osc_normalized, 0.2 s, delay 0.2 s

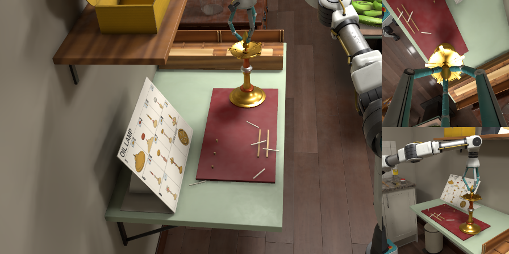R 403 -792 1118, 0 -3 -100, 43 -90 3, 23, tips 0 -16 199, 15 10 199, -17 10 199. Base. Camera 384 891 2134, 12 -75 -65, -99 -8 -10

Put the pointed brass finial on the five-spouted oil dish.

[0.000, 0.002, -0.018, 0.000, 0.000, 0.000, 0.90, 0.000, 0.000, 0.000, 0.000, 0.000, 0.000, 0.000, 0.000, 0.000, 0.000, 0.000, 0.000]
